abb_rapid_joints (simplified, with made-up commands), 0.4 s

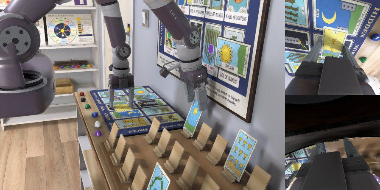R joints -9 41 28 66 -5 30 14, 592 -115 135, 25 0 -97, -1 -100 0, 70. L joints 2 38 37 90 0 15 -93, 424 204 32, 0 0 -100, -100 2 0, 74. Torso joints 754. Base. Camera 109 -901 481, 33 88 -34, 94 -34 2
T_ROB_R: MoveAbsJ [-9.0,41.0,28.0,66.3,-4.9,30.4,13.5], v10, fine, tool0;
T_ROB_R: g_MoveTo 69.7;
T_ROB_L: MoveAbsJ [2.3,38.1,36.9,90.3,0.0,14.8,-93.4], v10, fine, tool0;
T_ROB_L: g_MoveTo 73.7;
Set_torso [753.6];
Set_base [0.0,0.0,0.0];

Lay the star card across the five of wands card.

T_ROB_R: MoveAbsJ [-9.0,38.7,27.6,67.5,-4.3,32.1,13.4], v50, fine, tool0;
T_ROB_R: g_MoveTo 68.8;
T_ROB_L: MoveAbsJ [1.8,35.2,36.4,92.3,0.4,16.3,-93.3], v50, fine, tool0;
Set_base [0.2,0.0,0.0];
